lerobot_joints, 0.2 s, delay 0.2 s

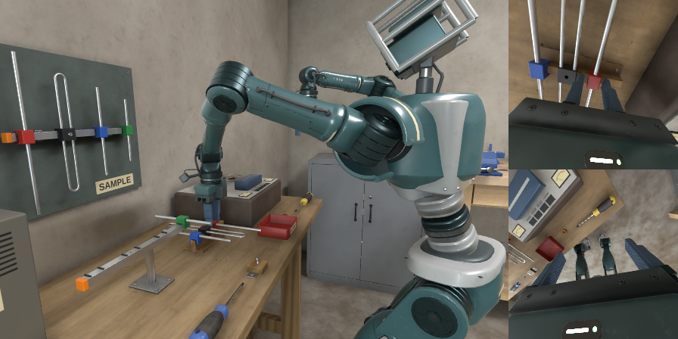R joints 121 24 -97 85 -62 98 -118, 457 -85 305, 0 0 -100, 0 -100 0, 110. L joints -55 133 27 94 114 -56 53, 475 355 55, 1 0 -100, 44 -90 0, 33. Torso joints 378. Base. Camera -249 823 366, 74 -65 -18, -67 -75 -2
{"right_j1.pos": 121.0, "right_j2.pos": 23.9, "right_j3.pos": -97.0, "right_j4.pos": 85.1, "right_j5.pos": -62.2, "right_j6.pos": 98.2, "right_j7.pos": -118.4, "right_grip.pos": 100, "left_j1.pos": -54.9, "left_j2.pos": 132.8, "left_j3.pos": 27.5, "left_j4.pos": 94.2, "left_j5.pos": 114.5, "left_j6.pos": -55.7, "left_j7.pos": 52.5, "left_grip.pos": 30, "t1.pos": 377.8, "forward.pos": 0.0, "left.pos": 0.0, "turn_left.pos": 0.0}

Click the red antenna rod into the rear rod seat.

{"right_j1.pos": 121.0, "right_j2.pos": 23.9, "right_j3.pos": -97.0, "right_j4.pos": 85.1, "right_j5.pos": -62.2, "right_j6.pos": 98.2, "right_j7.pos": -118.4, "right_grip.pos": 100, "left_j1.pos": -54.9, "left_j2.pos": 132.8, "left_j3.pos": 27.5, "left_j4.pos": 94.1, "left_j5.pos": 114.5, "left_j6.pos": -55.7, "left_j7.pos": 52.5, "left_grip.pos": 0, "t1.pos": 377.8, "forward.pos": -0.1, "left.pos": 0.0, "turn_left.pos": 0.0}
